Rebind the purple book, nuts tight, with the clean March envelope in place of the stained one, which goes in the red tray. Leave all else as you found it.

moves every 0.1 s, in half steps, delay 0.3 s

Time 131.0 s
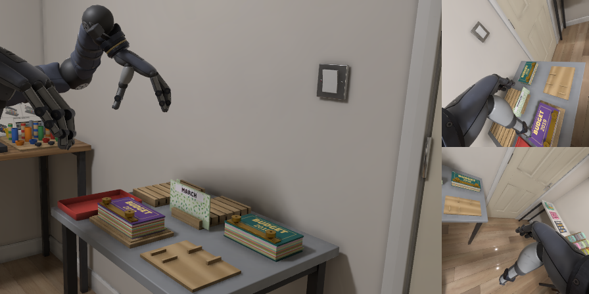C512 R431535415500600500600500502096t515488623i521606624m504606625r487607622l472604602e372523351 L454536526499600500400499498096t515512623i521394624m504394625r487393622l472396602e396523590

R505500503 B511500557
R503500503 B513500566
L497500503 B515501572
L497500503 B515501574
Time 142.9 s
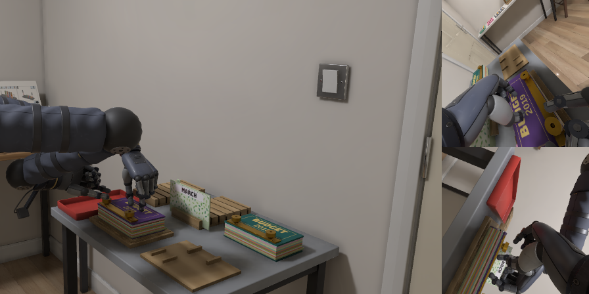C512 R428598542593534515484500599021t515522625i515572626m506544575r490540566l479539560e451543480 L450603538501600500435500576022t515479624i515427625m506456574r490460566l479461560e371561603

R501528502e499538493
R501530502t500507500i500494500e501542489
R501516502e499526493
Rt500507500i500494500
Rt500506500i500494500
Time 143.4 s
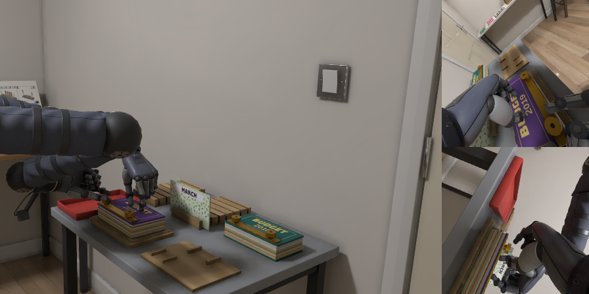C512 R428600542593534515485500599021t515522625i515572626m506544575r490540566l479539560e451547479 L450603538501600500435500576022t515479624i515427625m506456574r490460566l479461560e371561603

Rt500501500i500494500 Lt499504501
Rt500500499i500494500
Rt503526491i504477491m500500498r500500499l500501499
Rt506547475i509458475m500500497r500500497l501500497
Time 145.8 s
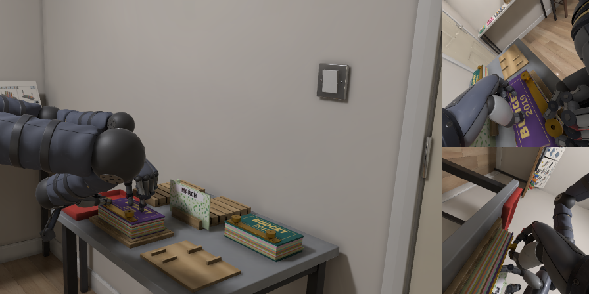C512 R429602541571534562434500575004t516538622i515568624m506545563r490542556l478542551e459547440 L450603538500600500435500576023t515480625i515427625m506456574r490460566l479461560e371561603

Lt499512503i498484504m500500502r500500502l500500502
Rt503529485i508460482 Lt498523505r500500502l500500502
Rt500503499i500496499 Lt498526505i498481504r500500502
Rt500499500i500502500 Lt498521502i498487502m500500501r500500501l500500501
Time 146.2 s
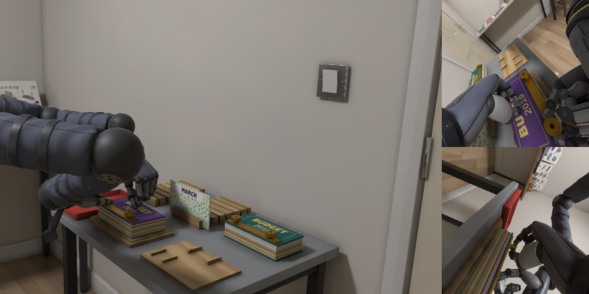C512 R429603541570534563433500574004t516538622i515568624m506545563r490542556l478542551e459547440 L450604538500600500435500576000t517461620i517446621m506456571r490460563l479461557e370562603

Rt500500499i500505500 Lt499517501i498490501m500500501
Rt500500499i500506500
Ri500503500
Ri500499500 Lt500506501
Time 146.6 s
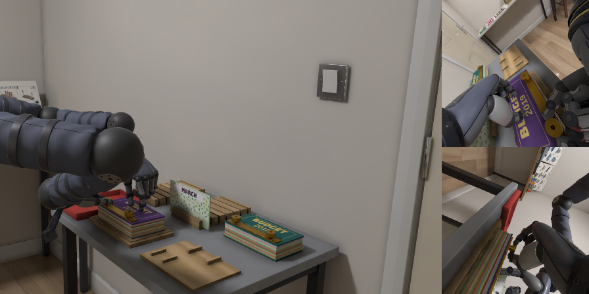C512 R428602541569534564432500574010t516532623i515569624m506545563r490542556l478542551e459547440 L450603538501600500435500576026t514482624i515426625m506457574r490460566l479461560e371561603

Rt500503499i500495500 Lt500503501
Ri500494500 Lt500501500i500498500
Rt500504499 Lt501499500i501500500
Lt501497500i501501500
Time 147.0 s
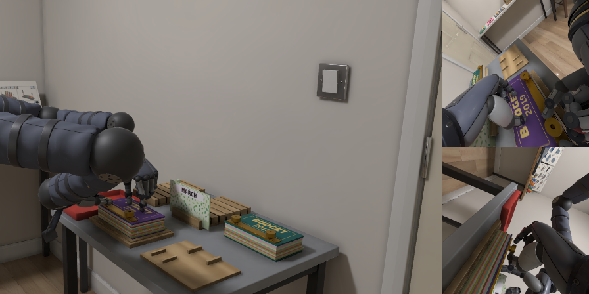C512 R428602541569534564432500573012t516531623i515570624m506545563r490542556l478542551e459547440 L450603538500600500435500576033t514488625i514423626m506456574r490460566l479461560e371561603

R498500504500508500500t501505498 Lt501495500i501502500
R496500508500528500500t501506497 Lt500494500i500503500
R496502511500548500500t501507497e493542586 Lt500492500i500504500
R495502512498558501500t501509497 Lt501490500i501505500
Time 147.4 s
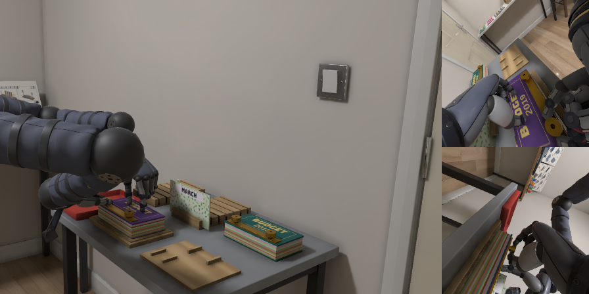C512 R428602542570534563434500575010t516531623i515567624m506545563r490542556l478542551e459547441 L450603538500600500435500576033t515488625i515423626m506456574r490460566l479461560e371561603

R493502514497560500500t501509497 Lt501489499i501506500
R493502511499554498500t501510497 Lt501488499i501506500
R492500509500540500500t500497502i500499501m500498511r500498510l501497509e469544572 Lt500488499
R491500505500522500500t500495502 Lt500490499i500505500
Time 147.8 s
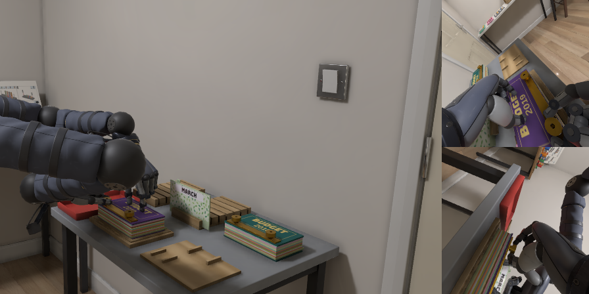C512 R429602542587534536462500592011t516530622i515567624m506545563r490542556l478542551e457555455 L450603538500600500435500576031t515486625i515424626m506456574r490460566l479461560e371561603

Ri500498501 Li500505499
Ri500496500
Rt500499500i500495500
Ri500494500 Lt500498500
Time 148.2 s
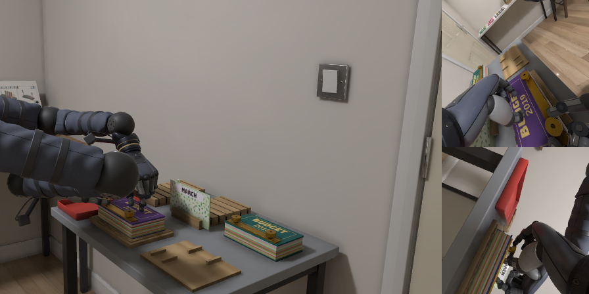C512 R427603543593534514485500599014t515525624i515566625m507543573r490540565l479539559e451564469 L450603538501600500435501576019t515476624i515426626m506456574r490460566l479461560e370561603

Rt501509499i501491498 Lt500499500
Rt504533488i506469485m500500498r500500498l500501498 Lt501500500i500501500
Rt507550472i511454467m500500497r500500497l500500497 Lt500501500
Rt509555463i514450457m500500497l501500497 Lt500502500i501500500
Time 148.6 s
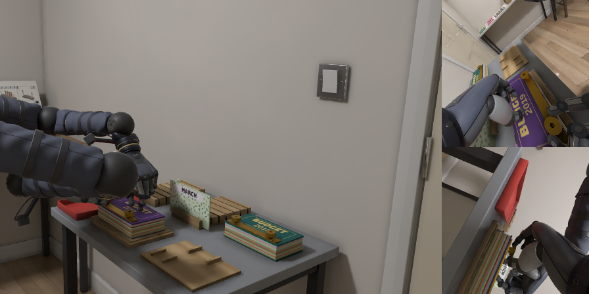C512 R427602543593534514485500599012t515526624i515562626m506543574r490540566l479539560e451564470 L449603538500600500435500576017t515475624i515429625m506456574r490460566l479461560e370561603

R503500500500496500500t509555463i514448456m500500497r500500497l501501497 Lt500502500i500499500
R501500502500490500500t508552464m500500497r500500497l501501498 Lt500503501
R500500503501484502500t508550466i514445457m500500497l500500498 Li500497501
R498500504501480502500t508548467i515443456m500500497r500500497l500500498 Lt501503501
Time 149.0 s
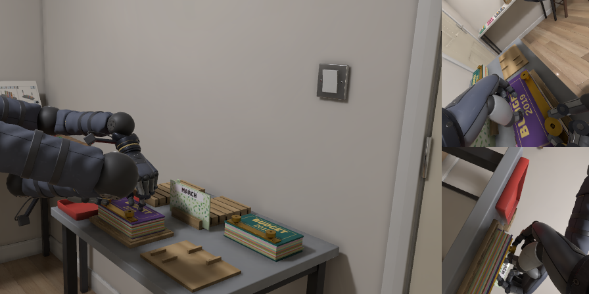C512 R428603542593534514485500599006t515532623i515563624m507543571r490540563l479539557e451564469 L450603538501600500435500576018t515476624i515430625m506456574r490460566l479461560e370561603

R498500504500476500500 Li500497501
R500500503500474500500m500500497r500501497l500501498 Lt501504501i499496501
R500500503500474500500
R500500503500474500500 Lt501504501i499495501
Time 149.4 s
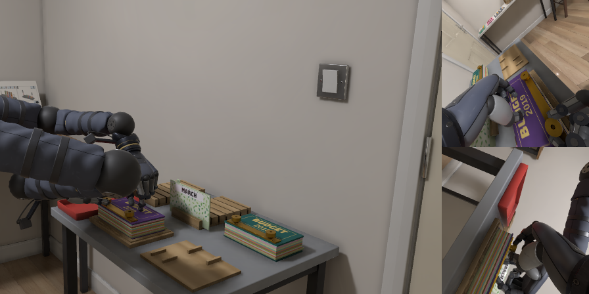C512 R428603542590534526472500596005t515534622i515565624m507543567r491540559l479540553e454561463 L450603538501600500435500576019t515477624i516430625m506456574r490460566l479461560e371561603

R500500503501474502500m500501498r499501499l500501499e512466464 Lt501505500i499495500
R500500503501472502500 Li499494500
R500500503500470500500 Lt501506500
R500500503500470500500m500501499r500501499 Lt501506501
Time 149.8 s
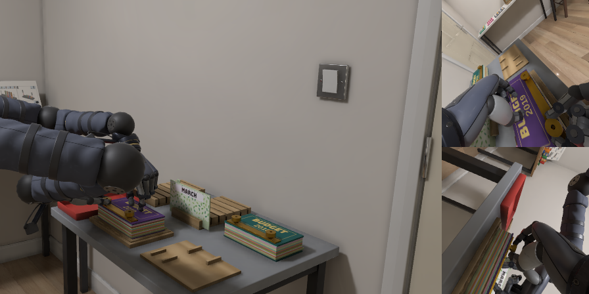C512 R428603541585534540458500591005t515534622i515566624m507544564r491541557l479541552e457557456 L450603538501600500435500576019t515477624i515429626m506456574r490460566l479461560e371561603

R500500503498472501500 Lt501506501i499494501
R498498504498474501500
R498500504500480500500 Lt501506502
hold
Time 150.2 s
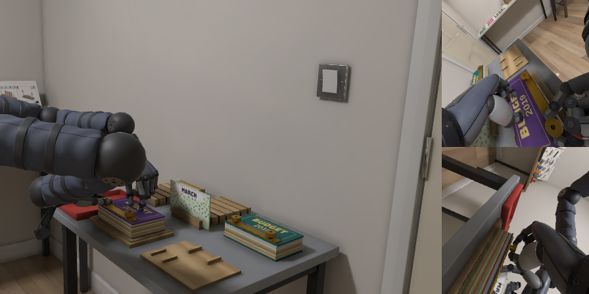C512 R429603541576534556441500581006t515534622i515565624m507545563r490542557l478542551e458550447 L450603538501600500435501576021t515478624i515428625m506456574r490460566l479461560e370562603

Lt501506501
hold
Li501500500
Rt504532484i508459480 Li500501500
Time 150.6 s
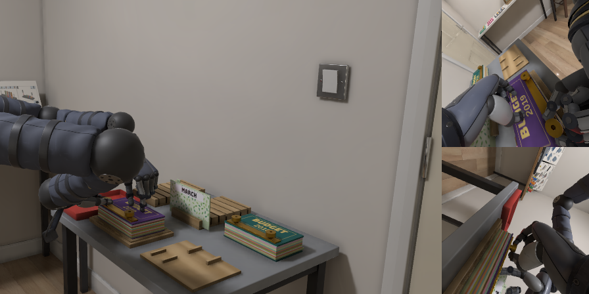C512 R429603541570534563433500574006t515535622i515566624m507545562r490542556l478542551e459547441 L450603538501600500435500576024t515479625i514424626m506456574r490460566l479461560e370561603

Rt500506498i501492498
Rt500499500i500501500 Li500502500
Rt500500499i500504500 Lt500504501i501503500
Rt501500499i500505500
Rt501500499i500505500 Li501504499
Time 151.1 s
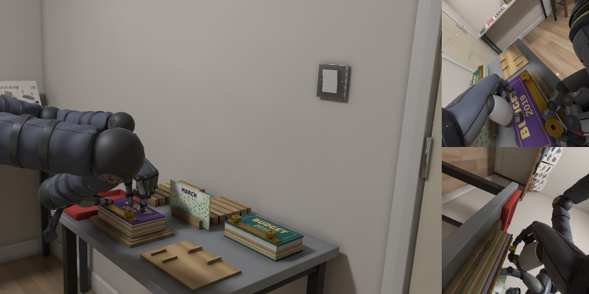C512 R428603542569534564432500574009t515531623i515564624m507545562r490542556l478542551e459547441 L450603538501600500435500576025t516480625i514424626m506456574r490460566l479461560e371561603

Rt500500499i500501500 Li500504499
Ri500497500 Lt500504500
Li499500500
Rt500502499 Lt499504500i500499500
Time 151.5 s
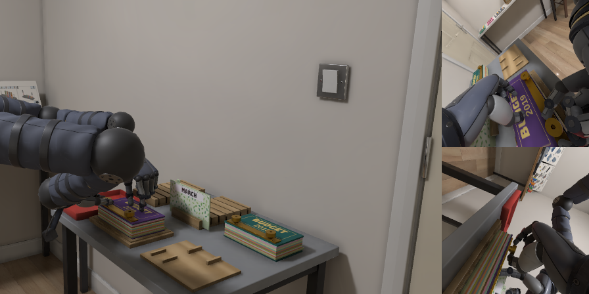C512 R428603542569534564432500574015t515528623i515570624m507545562r490542556l478542551e459547441 L450603538500600500435500576022t515479625i515427625m506456574r490460566l479461560e371561603

hold
Rt500503499
Rt500504499 Li500499501
R500500503500508500500t501505499
R498500507500526500500t501505498e500516547
R495500509500544500500t501506498
